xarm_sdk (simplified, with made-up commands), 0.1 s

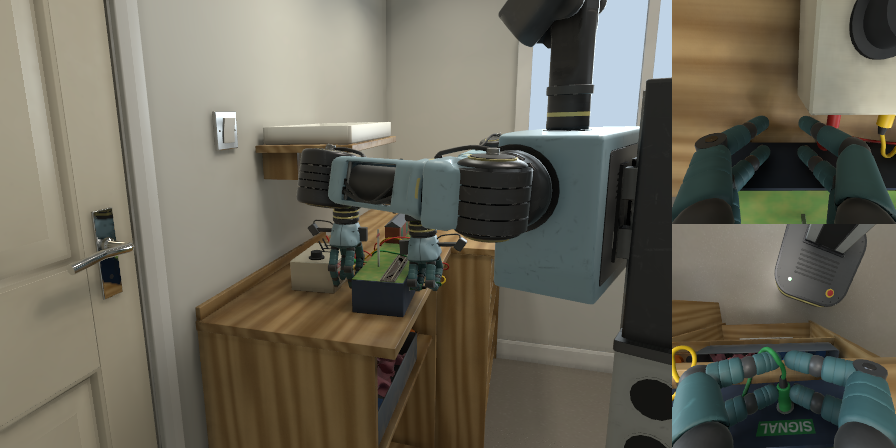R 346 -88 28, -8 -3 -100, -32 95 0, 2, tips 18 -10 106, 19 8 107, -19 13 107, -19 -13 107. L 519 -20 50, 1 0 -100, 37 -93 0, 30, tips 19 23 131, 19 -23 131, -19 -24 131, -19 23 131. Base. Camera -177 820 418, 64 -74 -21, -76 -65 -3
right.set_servo_cartesian([345.9, -88.2, 28.1, 179.9, -4.9, -161.3])
right.set_gripper_position(12)
right.move_thumb(18.5, -9.7, 106.3)
right.move_index(18.6, 8.1, 106.6)
right.move_middle(-18.6, 12.6, 107.1)
right.move_ring(-18.6, -12.7, 107.0)
left.set_servo_cartesian([518.6, -19.8, 49.9, 179.9, -0.3, 21.7])
left.set_gripper_position(227)
left.move_thumb(18.6, 22.7, 131.2)
left.move_index(18.6, -23.4, 131.2)
left.move_middle(-18.6, -23.5, 131.3)
left.move_ring(-18.6, 23.5, 131.2)
base.move(0.0, 0.0, 0.0)

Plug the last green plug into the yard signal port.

right.set_servo_cartesian([345.2, -88.4, 28.5, 179.9, -4.7, -161.3])
right.set_gripper_position(223)
right.move_thumb(18.5, -23.9, 109.5)
right.move_index(18.6, 21.7, 109.3)
right.move_middle(-18.6, 21.0, 109.4)
right.move_ring(-18.6, -22.4, 109.2)
left.set_servo_cartesian([518.5, -19.7, 50.0, 179.9, -0.3, 21.7])
left.set_gripper_position(226)
left.move_thumb(18.6, 22.9, 131.2)
left.move_index(18.6, -23.3, 130.7)
left.move_middle(-18.6, -23.5, 130.6)
left.move_ring(-18.6, 23.2, 130.9)
base.move(0.0, -0.1, 0.0)
